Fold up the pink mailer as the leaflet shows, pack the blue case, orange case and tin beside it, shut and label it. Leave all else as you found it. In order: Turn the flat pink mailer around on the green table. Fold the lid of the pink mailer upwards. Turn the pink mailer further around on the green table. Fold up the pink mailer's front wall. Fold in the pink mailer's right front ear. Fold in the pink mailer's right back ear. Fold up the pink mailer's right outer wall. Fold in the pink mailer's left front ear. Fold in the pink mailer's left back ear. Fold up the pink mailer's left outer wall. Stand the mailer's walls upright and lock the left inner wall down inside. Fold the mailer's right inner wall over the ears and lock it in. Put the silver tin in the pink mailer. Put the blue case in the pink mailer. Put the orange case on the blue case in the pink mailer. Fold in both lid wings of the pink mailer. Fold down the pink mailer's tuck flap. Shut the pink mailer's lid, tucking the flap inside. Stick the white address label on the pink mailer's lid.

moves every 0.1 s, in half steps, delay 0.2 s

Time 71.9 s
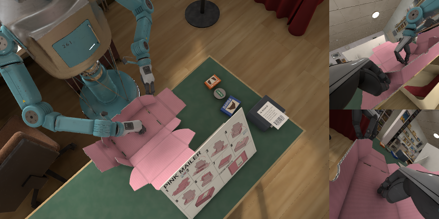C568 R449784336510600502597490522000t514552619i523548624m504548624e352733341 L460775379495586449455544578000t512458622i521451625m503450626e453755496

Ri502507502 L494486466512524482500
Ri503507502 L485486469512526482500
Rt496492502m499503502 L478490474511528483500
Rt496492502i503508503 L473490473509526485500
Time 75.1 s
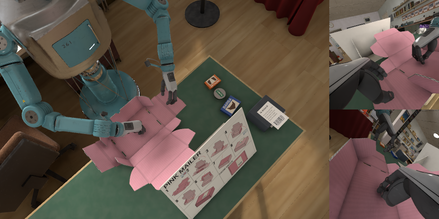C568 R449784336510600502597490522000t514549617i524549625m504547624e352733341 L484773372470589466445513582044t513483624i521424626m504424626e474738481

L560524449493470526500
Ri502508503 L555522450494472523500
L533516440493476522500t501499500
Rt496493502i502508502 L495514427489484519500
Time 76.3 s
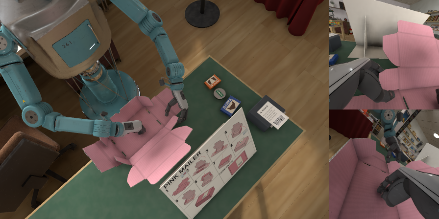C568 R449784336510600502597490522000t514549616i524550624m504546624e352733341 L488777350449566445422493563044t515482624i521424626m504424626e466741458

L442468499494508506500
L443478478i501501499
L450488456498502504500i501502499
L460500442501498504500
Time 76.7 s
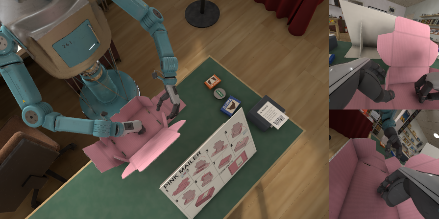C568 R449784336509600502597490522000t514549616i524550624m504546624e352733341 L478770353444562445426492567044t515482624i521423626m504424626e467744466

L484502460502494503500
L518494505506492501500
L551494538506490501500
L573504546507486500500
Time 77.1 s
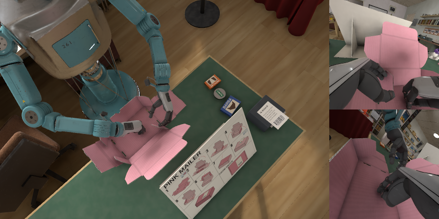C568 R449784336510600502597490522000t514549616i524550624m504546624e352733341 L472769344444561444425490565044t515482624i521425625m504424626e463744458

L561510534507486500500i500499501
L534506516
L509504503501498502500
hold
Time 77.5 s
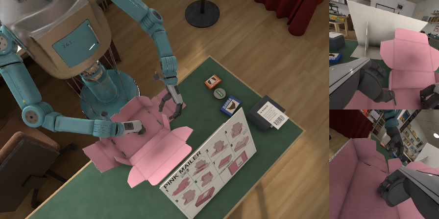C568 R449784336510600502597490522000t514549616i524550624m504546624e352733341 L484769352449564442419487557044t515482624i521424625m504424626e467743463

hold
hold
hold
L500516536482492498500t500495500i500506500m500505500
Rt496493503 L494530571466484496500
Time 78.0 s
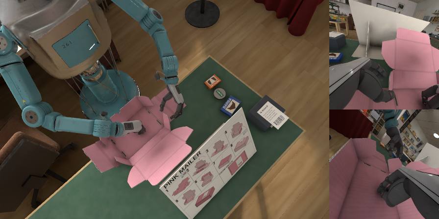C568 R449784336510600502597490522000t514549616i524550624m504546624e352733341 L484770352449564442419486557044t515482624i521424626m504424626e467743464

L471532588457484497500t500495500i500506500m500505500
L448522582456488498500t500496500i500506500m500506500
L438520581457488500500t500496500i500506500m500505500
L443520580459486503500t500496500i500507500m500506500
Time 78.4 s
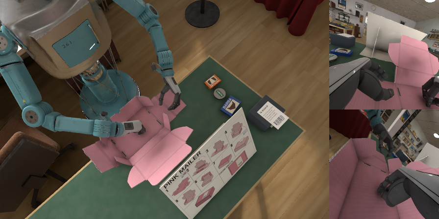C568 R449784336509600502597490522000t514548617i524550624m504546624e352733341 L480774365456549425414501551033t515477625i521430626m504429626e460752480

Ri502507503 L445522577461484506500t500495500i500507500m500506500
L446524571463482510500t500495500i500507500m500506500
L449528564467480515500t500495500i500507500m500506500
L457536554469478518500t500495500i500507500m500506500
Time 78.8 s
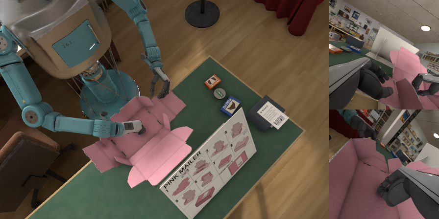C568 R449784336510600502597490522000t514548617i524549625m504546624e352733341 L469777381464525410409512540020t515472625i521439626m504437626e444759499

L474550536473476520500t500495500i500507500m500506500
L493560522477474520500t500495500i500506499m500506500
L504560502483476518500t500494500m500506500
L510552486487478516500t500494499
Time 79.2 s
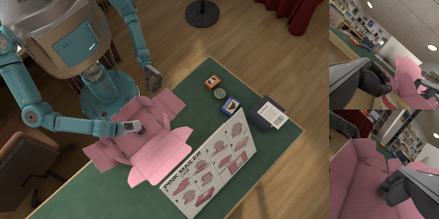C568 R448784336510600502597490522000t514548617i524549625m504546624e352733341 L462784391478501402403506522006t516466625i522447626m504444626e430762506

Rm500503501 L519532459489484512500t500494500
L527508442491492508500t500495500
L521484455494500502500t500498499i499502499m500501499
L509468480495504496500t501488496i499508497m500504498
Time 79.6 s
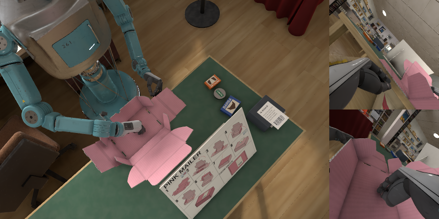C568 R448784336510600502597490522000t515548617i524549625m504546624e352733341 L465793386492490401400498508000t515461625i522449625m504449626e425765496

L499458496498510494500t500494498i499504499m500502499
L500454493504514495500t500497499i500503499
L506458480511520495500
L510464467516526495500
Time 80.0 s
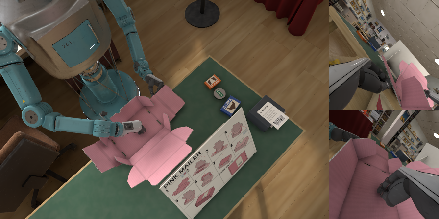C568 R448784336510600502597490522000t515548617i524549625m504546623e352733341 L466787382488487402401500512000t515458624i521449626m504451625e428766492

L513468461522530493500
L512468459524530494500i500502500
Rm499504502 L504470459526530493500
L498474461525530491500t501492497i499505498m500501499
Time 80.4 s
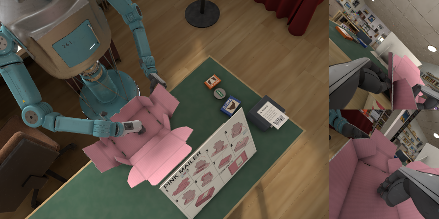C568 R448784336509600502597490522000t515548617i524549625m504546623e352733341 L467779376469501405405502531000t515460624i521450625m504451625e437763494

L494476461524528489500t503484494i498511495m500504498
L493478459523526487500t504476489i498516492m501507496
Ri502508502 L486486457522522486500t505473487i498518491m501508496
L481494455520520487500t505472486i498518490m501508495
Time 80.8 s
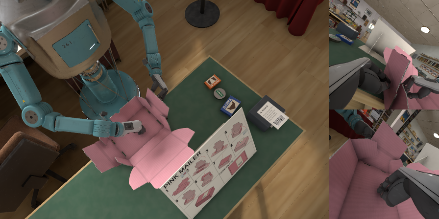C568 R448784336509600502597490522000t514548617i524549625m504546624e352733341 L466774368451520415414501550000t514458624i521451625m504452624e453756491

L475500454516516487500t505475488i499517492m500507496
L480502463508512490500t504480491i498513494m500506497
L507514503502500499500t505478489i498515492m500507496
Rm500503502 L538524544495488508500t505476488i496516492m501508496
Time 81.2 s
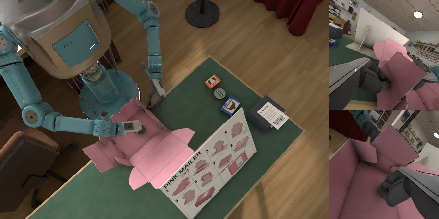C568 R449784336509600502597490522000t514548617i524550625m504546624e352733341 L462773361443533425420502560000t513456623i522452625m505451624e461751483

L556534571493478514500t505477488m501509495
L556532571489476517500i498515492
L535522546492484510500
hold
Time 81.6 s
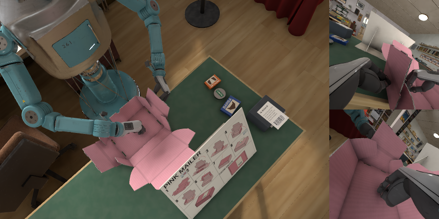C568 R448784336510600502597490522000t515548617i524550625m504546624e352733341 L468776367447530421417500556000t512453622i521455624m504450625e462751489

hold
L502502499
Lt506481490i499512493m501508495
R497516502 Lt504488494i500507497m501506497
R496516505 Lt503496498i501502500m500503499 B502500500
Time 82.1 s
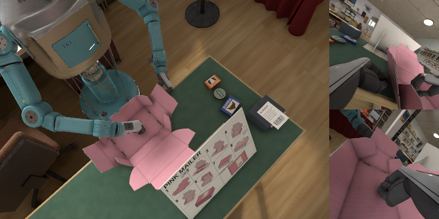C568 R448784336510600502597490522000t515548617i524550625m504546624e352733341 L472779373451525416413498550000t512453622i520455623m503450625e460751494

R494516509 Lt502504501i501497502m500500501 B504500500
R492516513 Lt501505500i501496501 B505499500
R490516514 Lt501504500m500499500 B506498500
R488516518 Li501497501 B508498500
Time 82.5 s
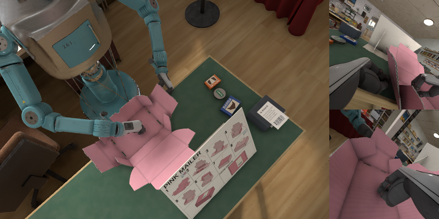C568 R449784336509600502597490522000t515548617i524550625m504546624e352733340 L473779373451525416413498550000t512454622i522453625m503449626e461751493

R485516521 B510498500
R485518524 Lm500501500 B512497500
R484518527 Lt501501501 B513497500
R483516528 Li501497501 B513497500
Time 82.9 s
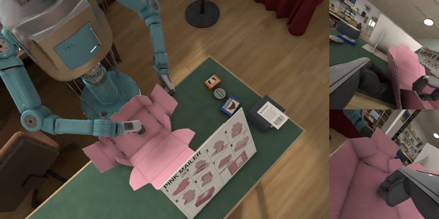C568 R448784336509600502597490522000t515548617i524550625m504546624e351734337 L475779369451525416413498550000t512457621i522453624m503448626e462751490

R482516531 Lt501501500 B514497499
R482516531 Lt501501500m501501499 B515496499
R480518532 B516496500
R479516533 B516496500
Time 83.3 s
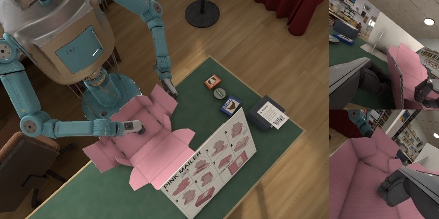C568 R448784336510600502597490522000t515548617i524550625m504546624e350736332 L478779363451525417413498550000t512458622i523452625m503449626e465751485

R480516532 B516496500
R480516532 B515496500
R479516530t496494502 Lt501500500m500502499 B515497500
R479516530 B515497500
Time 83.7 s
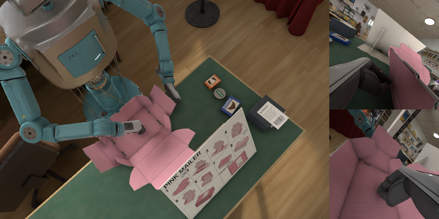C568 R448784336509600502597490522000t515547617i524550625m504546624e349738326 L482779357451526417413498550000t512458622i523452625m504449626e469751478

R482516531 B514497500
R483516528 B513497499
R483516525 Li500499501 B512497499
R485516524 B511497500
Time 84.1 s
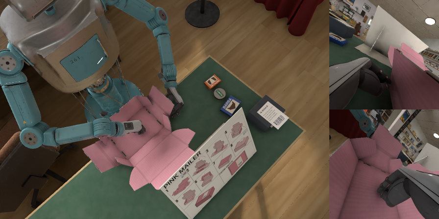C568 R448784336510600502597490522000t515547617i524550625m504546624e350739321 L485779352451526417413498550000t512458622i523452625m503450625e472751473

R485516521 B510497500
R488516518 Lt501499501 B508498500
R490516514 B506499500
R490516511 B504499500
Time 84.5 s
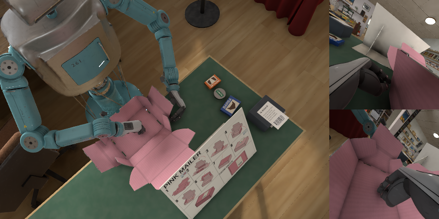C568 R448784336510600502597490522000t515547617i524550625m504546624e350741317 L487779348451526417414498550000t512458622i523452625m503450625e475751468

B503499500
R494516506 Li499501500
hold
Rm500503501
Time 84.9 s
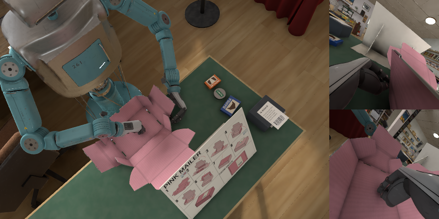C568 R448784336510600502597490522000t515547617i524550625m504546624e350741316 L488779346451526417414498550000t513457622i523450625m503449625e476751466

hold
hold
R500494500500500500500t496492502i502512503m499508503
R500490500500502500500t495468507i503528505m498529507
R498490494501512502500t494450505i501545500m498550504
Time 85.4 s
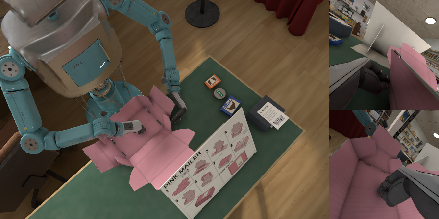C568 R448784336509600502597490522000t515547617i524551625m504547624e350741316 L488779346451526417414498550000t512457623i522451625m503449625e476751466

R492498491501524504500t500449500i500541496m501545499
R489500490499530506500t503467497i498529494
R490500492499532506500t503483497i497513496m502515496
R492500491501532504500t502494499 Li500502500
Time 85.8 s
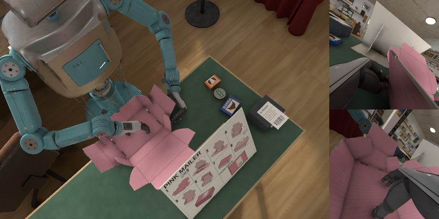C568 R447783335508600502599492511088t511495623i526599626m503596628e349742316 L488779346451525417414498550000t512457623i522451625m503449625e476751466

R493500490501530504500t501499500i498501500m500504499
R493500490499530506500
R493500490500530507500t501501501i499499500 Li499501500
R493502490502530506500
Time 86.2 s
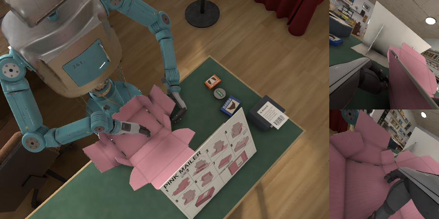C568 R445783333504600500599496489096t513486621i523608623m504606625e349744319 L488779346451526417414498550000t512457623i523451625m503449625e476751466

R496502491501528504500t501501501
R502504489498518501500i499500500 Li500502499
R510506486 Li500502499
R517506482499500498500
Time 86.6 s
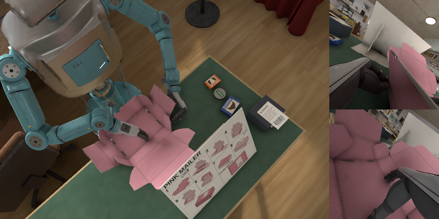C568 R444783331501600500595499469096t514486622i522606624m504606625e350747321 L488779346451526417414498550000t512457623i522451625m503449625e476751466

R521504477
R523504473t501501500m499506499
R522506471m498510499 Lt501500500m501502499
R517504482m499506499
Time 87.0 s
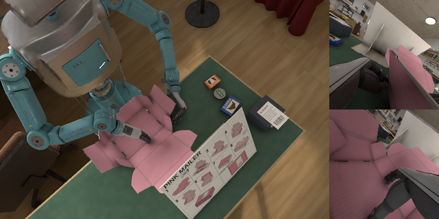C568 R447783328502600500595498468096t514487623i521606624m505598626e352747322 L488779346451525417413498550000t512457622i522451625m503449625e476751466

R511504483m498510499
Rm498513499
Rm497515498
R503506493m497517498 Lt501496498i499505498m500504498
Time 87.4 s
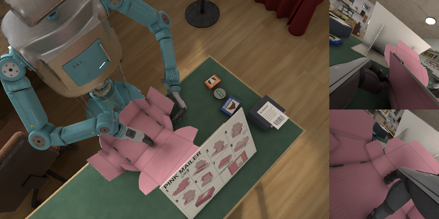C568 R451783324502600500595498468096t515488623i521606624m506598625e355746321 L488779346451525417413498550000t513456622i522451625m504449626e476751466

Rm496518498 Lt501494498i499506498
Rm496519497 Lt502491497i499508497m500505498
Rm496519497 Lt501500500i499503499m500503499
Rm497519496 Lt501502501i499501500m500502499
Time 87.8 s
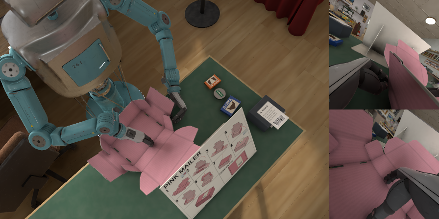C568 R451783324502600499595497468096t516488623i521606624m505600626e355746321 L488779346451525417413498550000t513455622i523451625m504449626e476751466

Rm497519496 Li499500500
R501508494m497519496 Lt501493497i499508497m501505497
Rm497519496 Lt503482491i498515493m501509495
Lt503478489i498516492m501510495
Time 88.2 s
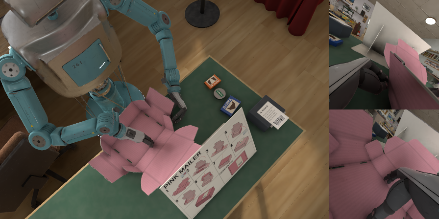C568 R451783324503600499595497468096t516488623i521606624m504604625e355746321 L488779346451525417413498550000t513455622i523451625m503449626e476751466

Rm498516496 Lt503487494i501510496m501507497
Rm500507498 Lt504495497i505502499m502504498e493506500
Rm500505498 Lt502503500i503496501m502501499e486510500
Rm501502499 Lt501502501i499496502m501504499e477516498
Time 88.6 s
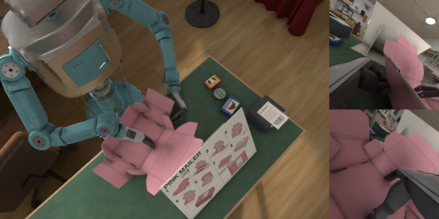C568 R451783324502600499595497468096t515488623i521606624m502616624e355746321 L488779346451526417414498550000t511453621i522456623m502449626e476751466

Rm501501499 Lt503491497i499503499m501508497e466524496
Rm501499500 Lt504486495i499506497m501508496e450532492
Rm501497501 Lt504484493i498508496m502508495e437538484
Rm501496501 L500500500t502493498i498503499m502507497e428540478
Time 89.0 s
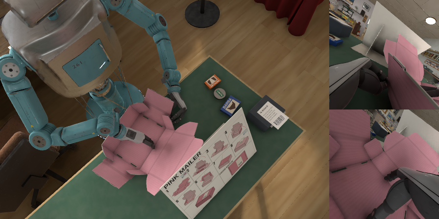C568 R451783323502600499595498467096t515488623i521606624m503616623e355746321 L488779346451525417414498550000t512454621i522456623m503449626e471754466

Rm501495501 Lt501498500i498500500m501505498e425538470
Rm501495501 Li498499500m501503498e424532461
Rm500495501 Lt501498500e438522464
Lt503495499i498503498m501504497
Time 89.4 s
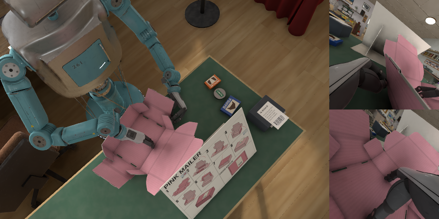C568 R451784323502600499595498468096t515488623i521606624m504611624e355746321 L488779346451525417414498550000t514449620i523457623m503451626e457762462

Lt504487494i497510495m501508495
Lt504485492i497512493m502510494
hold
Lt504485491i498511494m501510495
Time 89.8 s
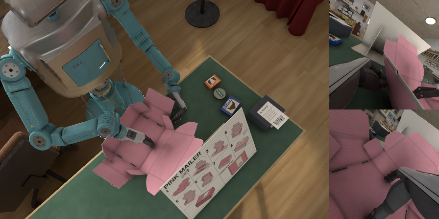C568 R451784324502600500595498468096t515488623i521606624m504607625e355746321 L488779346451526417414498550000t513447620i522455623m503449626e449765457

Lt501492495i499507497m499508496
R488480510 L516498513502504496500t501499498i501502500m500502498
R465442527 L545496535510512489500t499523506i503481506m500483503
R447424544500502500500e475488483 L549494542512520490500t496543506i502456506m498459503
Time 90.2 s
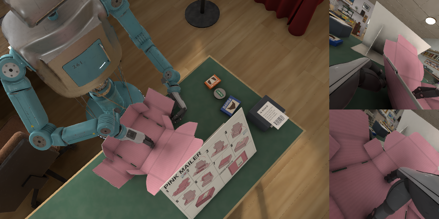C568 R451784324501600500595498468096t515488623i521606624m504607625e355746321 L488779346451526417414498550000t514446619i523457623m502450625e449765457

R441436555501506502500 L526494529509524499500t495557504i501449502m500453501
R439452561500510500500 L505496511507522510500t501542499i498464498m502469498
R444460565501512497500 L499494503503518515500t503523497i497481496m502485497
R451476563501514494500 L504494502502514518500t503510499
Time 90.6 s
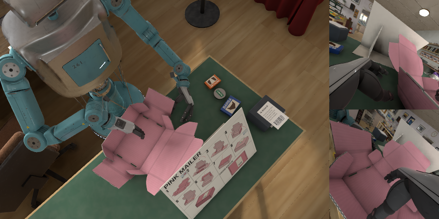C568 R440770333502600499594498465096t515488623i521606624m504607625e351744319 L495778353441533426422497562068t510492625i526411629m502408628e460761461

R454506561502516496500 L510496505502510518500i498497499
R466534546502518499500 L514500507502506518500t501501501
R485552529499520498500 L515508509504504517500
R502562513496520498500 L513510508504502514500m501500500
